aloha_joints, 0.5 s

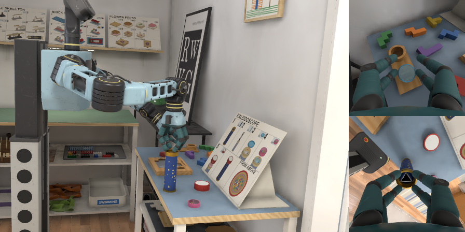R joints 71 61 -73 111 81 -93 81, 449 -253 166, 1 0 -100, 84 -55 1, 21, tips 19 -19 131, 19 18 131, -19 18 131, -19 -18 131. L joints 35 74 -67 102 -142 13 -55, 552 313 69, 75 -30 -59, -37 -93 0, 37, tips 19 27 131, 19 -27 131, -19 -28 132, -19 28 132. Torso joints 690. Camera 280 -1559 501, 13 98 -17, 99 -12 5
[0.618, 1.284, -1.163, 1.779, -2.478, 0.227, -0.961, 0.33, 0.019, 0.027, 0.131, 0.019, -0.027, 0.131, -0.019, -0.028, 0.132, -0.019, 0.028, 0.132, 1.232, 1.060, -1.272, 1.931, 1.411, -1.620, 1.418, 0.19, 0.019, -0.019, 0.131, 0.019, 0.018, 0.131, -0.019, 0.018, 0.131, -0.019, -0.018, 0.131, 0.690]

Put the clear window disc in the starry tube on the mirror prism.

[0.771, 1.247, -1.210, 1.968, -2.325, 0.456, -1.103, 0.34, 0.019, 0.027, 0.132, 0.019, -0.027, 0.131, -0.019, -0.026, 0.131, -0.019, 0.026, 0.131, 1.249, 1.216, -1.198, 2.011, 1.378, -1.561, 1.555, 0.48, 0.019, -0.035, 0.131, 0.019, 0.035, 0.132, -0.019, 0.036, 0.132, -0.019, -0.035, 0.132, 0.690]
